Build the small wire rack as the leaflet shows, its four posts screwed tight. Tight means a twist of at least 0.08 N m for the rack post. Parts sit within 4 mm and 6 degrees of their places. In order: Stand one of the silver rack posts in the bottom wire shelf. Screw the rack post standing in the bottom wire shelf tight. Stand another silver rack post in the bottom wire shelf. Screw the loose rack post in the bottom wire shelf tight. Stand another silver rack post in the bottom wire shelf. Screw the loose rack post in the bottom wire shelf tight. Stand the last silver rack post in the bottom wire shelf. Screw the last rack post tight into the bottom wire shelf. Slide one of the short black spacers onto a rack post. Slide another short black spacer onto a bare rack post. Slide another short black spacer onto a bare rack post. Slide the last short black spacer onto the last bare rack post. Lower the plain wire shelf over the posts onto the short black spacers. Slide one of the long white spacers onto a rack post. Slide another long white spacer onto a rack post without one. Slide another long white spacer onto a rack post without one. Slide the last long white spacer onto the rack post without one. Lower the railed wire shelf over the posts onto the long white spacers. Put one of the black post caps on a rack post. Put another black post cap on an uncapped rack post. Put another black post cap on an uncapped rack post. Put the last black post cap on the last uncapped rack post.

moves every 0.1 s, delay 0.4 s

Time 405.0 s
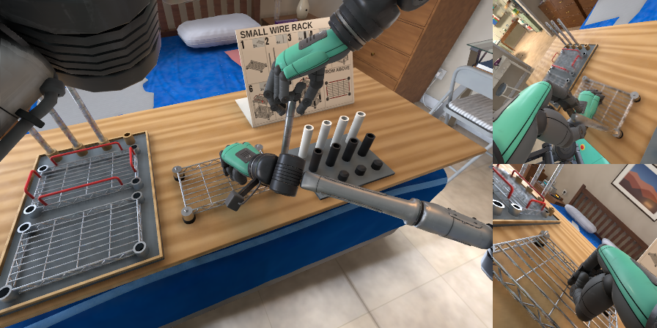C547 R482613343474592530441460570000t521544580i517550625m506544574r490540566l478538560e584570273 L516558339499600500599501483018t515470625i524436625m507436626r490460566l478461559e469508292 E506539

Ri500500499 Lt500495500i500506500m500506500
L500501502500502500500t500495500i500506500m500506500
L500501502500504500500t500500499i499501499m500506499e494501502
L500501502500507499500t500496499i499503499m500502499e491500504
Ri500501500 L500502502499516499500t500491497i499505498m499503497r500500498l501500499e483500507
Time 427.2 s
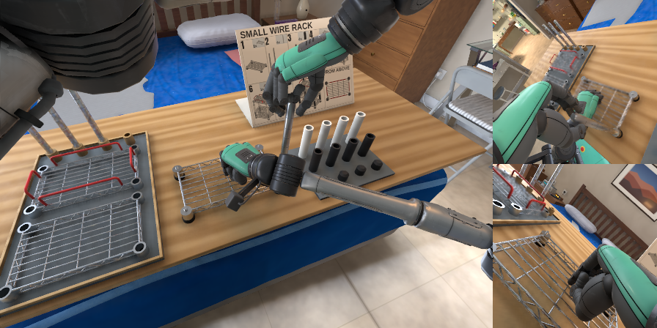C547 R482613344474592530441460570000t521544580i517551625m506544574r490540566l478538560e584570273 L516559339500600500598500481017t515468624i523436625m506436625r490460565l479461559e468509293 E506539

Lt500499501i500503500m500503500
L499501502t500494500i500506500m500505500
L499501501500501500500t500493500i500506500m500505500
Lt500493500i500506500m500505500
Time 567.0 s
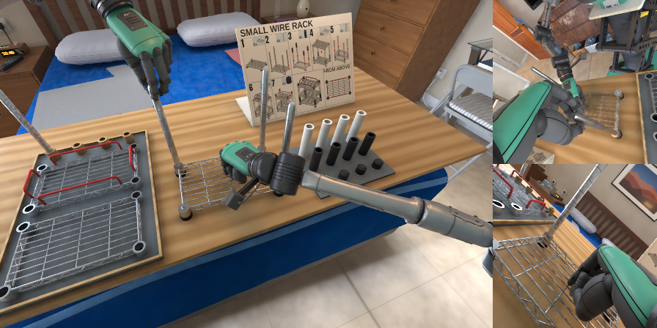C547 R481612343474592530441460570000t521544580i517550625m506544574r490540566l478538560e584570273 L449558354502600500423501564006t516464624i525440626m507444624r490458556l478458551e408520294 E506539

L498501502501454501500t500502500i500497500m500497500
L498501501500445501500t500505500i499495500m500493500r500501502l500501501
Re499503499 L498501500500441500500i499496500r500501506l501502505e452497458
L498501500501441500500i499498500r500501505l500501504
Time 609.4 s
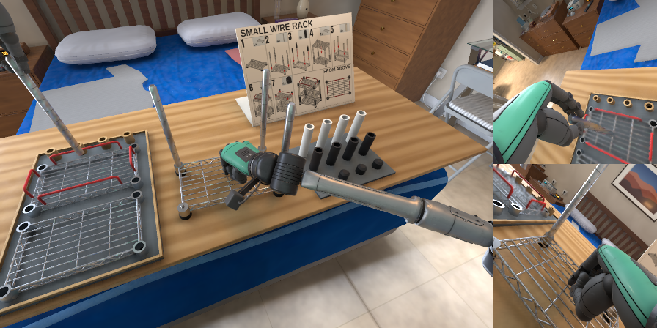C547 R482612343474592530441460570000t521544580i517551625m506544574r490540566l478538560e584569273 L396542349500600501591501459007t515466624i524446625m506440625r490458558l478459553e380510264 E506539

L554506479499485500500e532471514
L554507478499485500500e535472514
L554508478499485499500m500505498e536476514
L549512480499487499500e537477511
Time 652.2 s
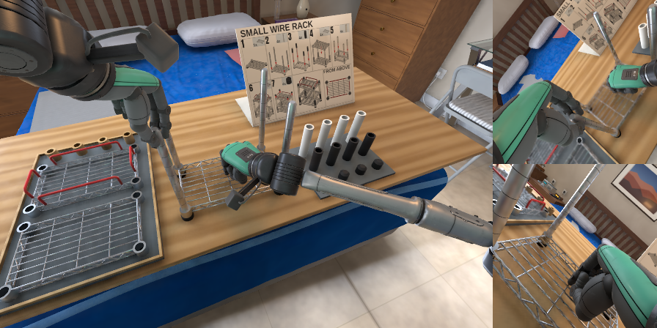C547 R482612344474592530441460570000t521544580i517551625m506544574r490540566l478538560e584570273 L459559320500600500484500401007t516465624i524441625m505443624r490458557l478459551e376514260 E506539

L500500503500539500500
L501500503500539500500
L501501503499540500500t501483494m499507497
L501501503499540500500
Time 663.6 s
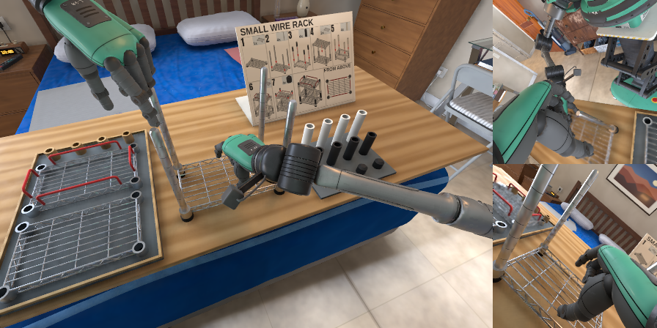C547 R484598331474593527446462575047t515505624i515591625m506544574r490540566l479539559e591566270 L450547319501600501411501546051t515498625i515408625m507456574r490460566l479461560e381515268 E506539

R550491496494511506500t500502500i500495500m500500501l500500501 L456499498t500498500i500502500e492503485
R554495512494510506500t501510498i501488498m500500499l501500500 L457499498e493505487
R553499521495509505500t502526494i503475494m500500497r500500497l500500497 L457500499t500496500
R553500526495508505500t500502500i500499500m500500501r500500501l500499500 L457500499t500493499i500508499l500500499
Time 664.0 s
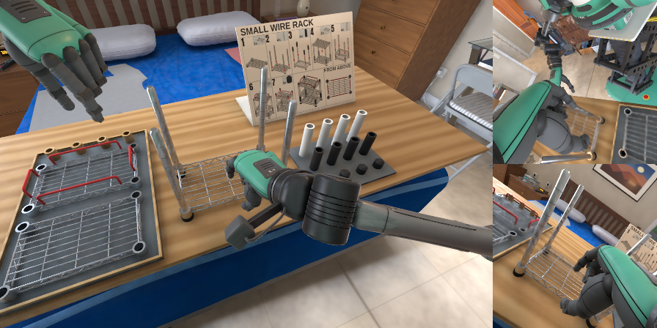C547 R492590312471592525459464584032t515515624i515580625m506544574r490540566l478539559e600566261 L433545319502600501411501546031t515486625i515422625m507456574r490460566l479461560e377519262 E506539

R553500526496508504500t499490502i498512502m500500502l500500501 L458500499t501485497i501516497m500500497r500500498l500500497
R553499525496508505500r500500502 L463500499t500501500i500498500m499500500r500500501l500501500
R552499524496508505500 L470499499t500505501l500500501
R552500525496508505500 L478500499m500500502e500494497
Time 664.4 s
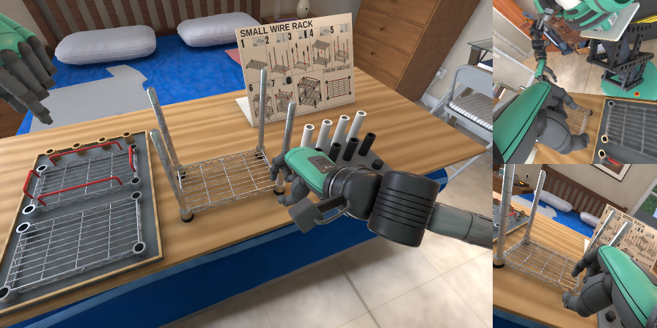C547 R512588314466591523475468591010t516528622i517563623m506544573r490540565l479539558e613558247 L415546318502600501411501546029t515484625i515423625m507456574r490460566l479461560e374522257 E506539

R552500525496508504500 L484500500e501490495
R553500525496508504500 L492499500e501490499
R552501524495508504500
R552498525496509505500
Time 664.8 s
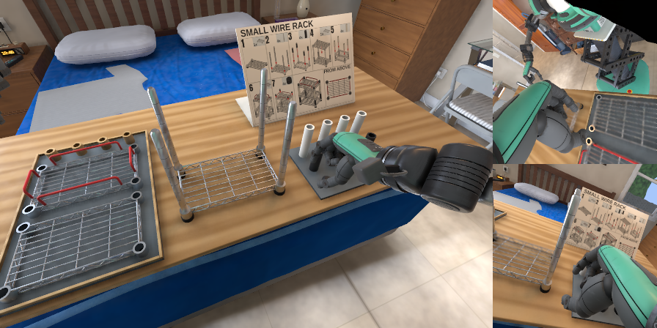C547 R533588324462590521487472595025t515519624i515575625m506544574r490540566l479539559e620549236 L400546318502600501411501546023t515480624i515426625m506456573r491460566l479461559e373524255 E506539

R551499525496509505500
R552500524496508504500
R551500524496508504500
R551500525496508505500
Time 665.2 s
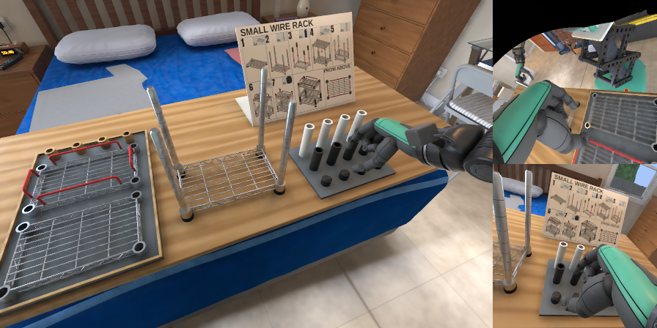C547 R554588335459589520499478598026t515518624i515575625m506544574r490540566l479539559e622544231 L396545318501600501411500546027t515483625i515424625m506456574r490460566l479461559e373521253 E506539

R551500525496508505500
R552500524496508504500
R551500524496509504500
R551500524496509505500
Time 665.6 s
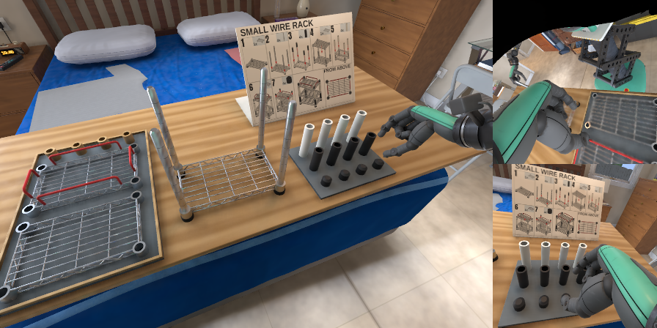C547 R575588345456588520512484598026t515518624i515575625m506544574r490540566l479539559e622544232 L396545318501600501411500546027t515483625i515423625m506456574r490460566l479461559e373521254 E506539

R551500524496509505500
R548500523496508504500
R543500521497507503500
R533500515498505502500
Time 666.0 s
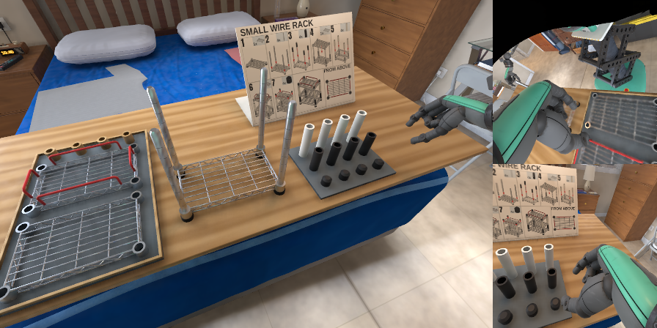C547 R596588355452586520524491597026t515518624i515575625m506544574r490540566l479539559e620546238 L396545318501600501411500546027t515483625i515423625m506456574r490460566l479461559e373521253 E506539

R523500510498504501500
R512500505499503500500
hold
R501500500
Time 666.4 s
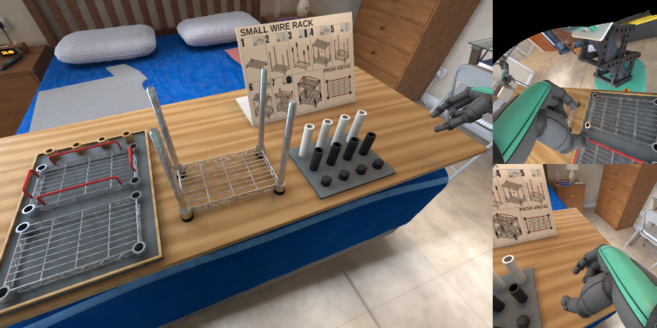C547 R615588365449583520534498594026t515518624i515575625m506544574r490540566l479539559e615549249 L396545318501600501411500546027t515483625i515423625m506456574r490460566l479461559e373521253 E506539

hold
hold
B500501500
B497506503
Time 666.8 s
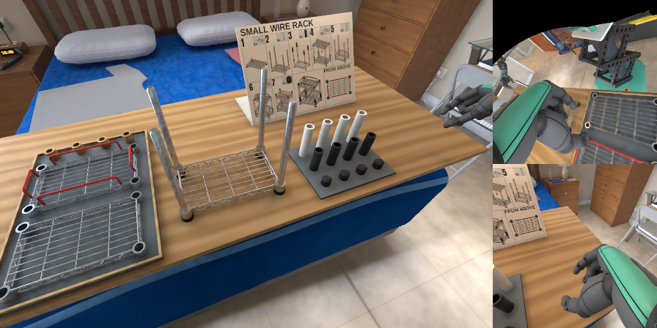C547 R621588368448583521538500592026t515518624i515575625m506544574r490540566l479539559e612549254 L396545318501600501411500546027t515483625i515423625m506456574r490460566l479461559e373521253 E506539

B491517507
B485528511
B481535514
B480536515
B482532513
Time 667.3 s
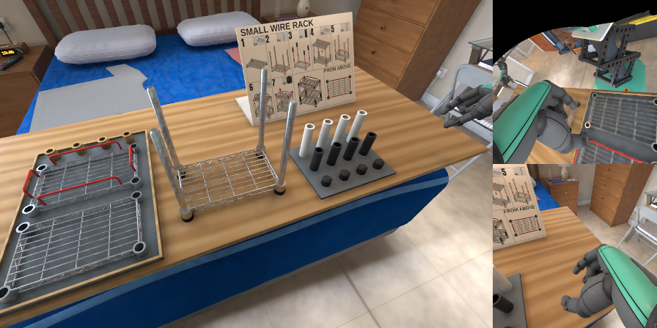C547 R621588367448583521538500592026t515518624i515575625m506544574r490540566l479539559e612549254 L396545318501600501411500546027t515483625i515423625m506456574r490460566l479461559e372521253 E506539

B488523509
B494511504
hold
hold
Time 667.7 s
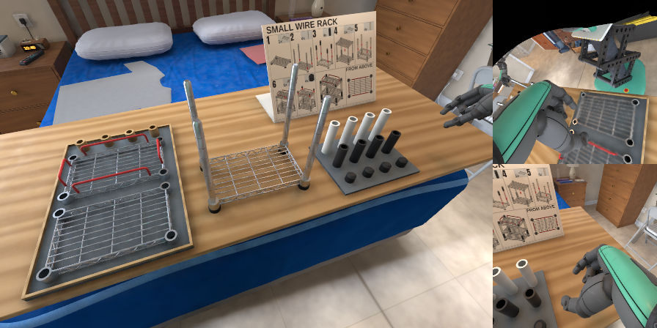C547 R621587368449583521538500592026t515518624i515575625m506544574r490540566l479539559e613549254 L396546318501600501411500546027t515483625i515423625m506456574r490460566l479461559e373521254 E506539

hold
hold
hold
hold
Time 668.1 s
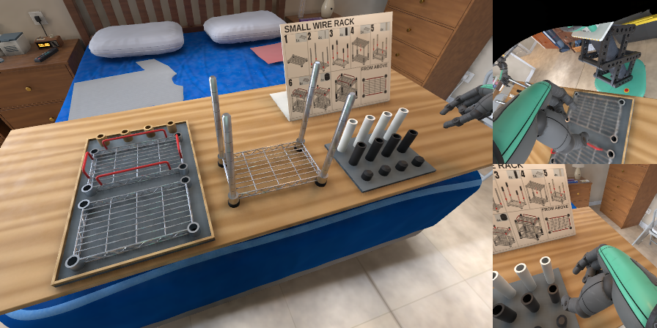C547 R621588368449583521538500592026t515518624i515575625m506544574r490540566l479539559e613549254 L396546318501600501411501546027t515483625i515423625m506456574r490460566l479461559e373521254 E506539

hold
hold
hold
hold
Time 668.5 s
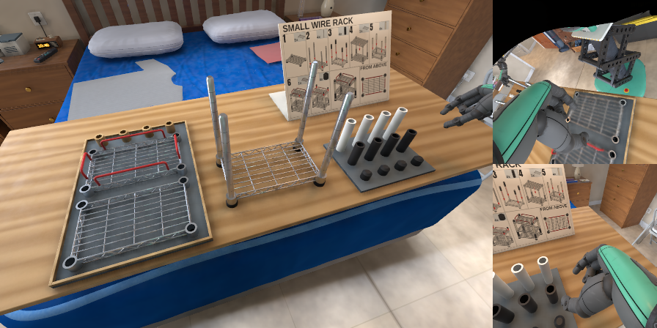C547 R621588368449583521538500592026t515518624i515575625m506544574r490540566l479539559e613549254 L396545318501600501411500546027t515483625i515423625m506456574r490460566l479461559e373521254 E506539

R499499500
R497498502501501502500
R492496506503502505500
R485493511505503510500
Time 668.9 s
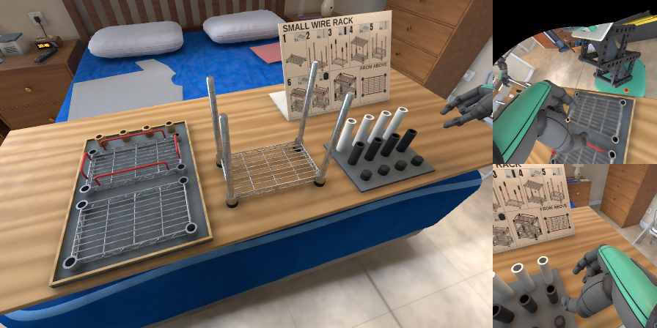C547 R621588368449583521538500592026t515518624i515575625m506544574r490540566l479539559e612549254 L396545318501600501411500546027t515483625i515423625m506456574r490460566l479461559e372521253 E506539

R479489515507504515500
R474485518508506520500
R470480521509507524500
R468476523510509530500
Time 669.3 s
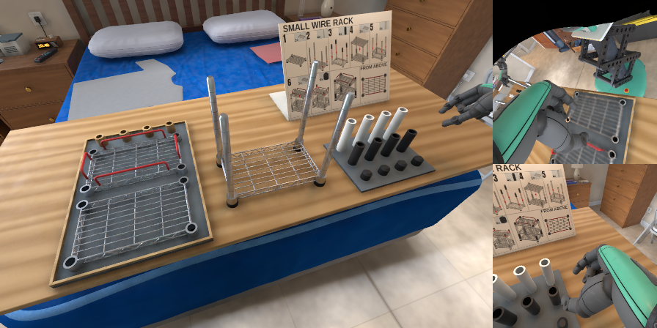C547 R620587369446581523539500592026t515518624i515575625m506544574r490540566l479539559e612549254 L396545318501600501411500546027t515483625i515423625m506456574r490460566l479461559e373521253 E506539

R470471524510511535500e493511504
R473469523510512541500e493512504
R479467521509513546500
R486470519507514551500
